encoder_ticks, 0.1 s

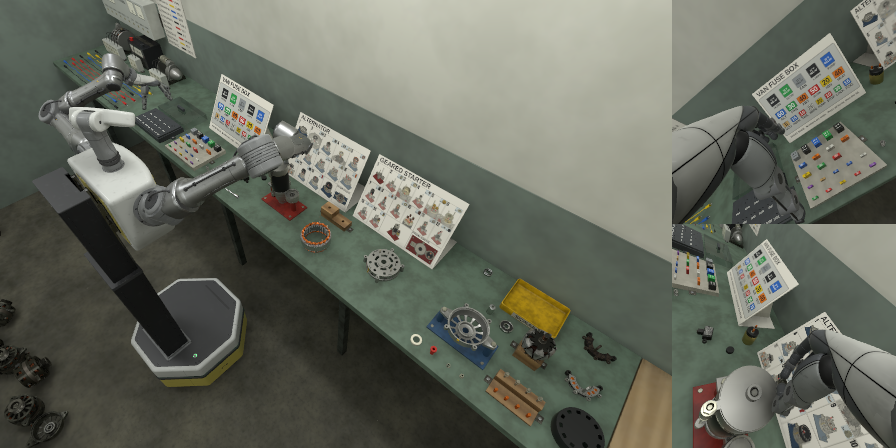R joints 125 69 -138 102 -34 23 148, 622 -196 230, 0 0 -100, 71 70 0, 1, tips 18 39 122, 20 63 123, 7 49 68, -12 46 60. L joints -10 85 43 138 87 -89 42, 432 457 305, 0 0 -100, -100 0 0, 104, tips 9 10 133, 25 -112 135, 6 -113 135, -11 -113 131. Torso joints 702. Base. Camera -165 -1180 1254, 49 43 -76, 68 -74 2
3465,2832,475,3208,1662,2310,3731,1,18,39,122,20,63,123,7,49,68,-12,46,60,1940,3019,2542,3615,3037,1035,2530,104,9,10,133,25,-112,135,6,-113,135,-11,-113,131,702,0,0,2048

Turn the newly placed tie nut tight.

3465,2831,475,3208,1661,2310,3731,5,17,36,121,19,67,122,7,48,68,-11,46,60,1940,3019,2543,3615,3037,1035,2530,104,9,10,133,25,-112,135,6,-113,135,-11,-113,131,702,0,0,2048
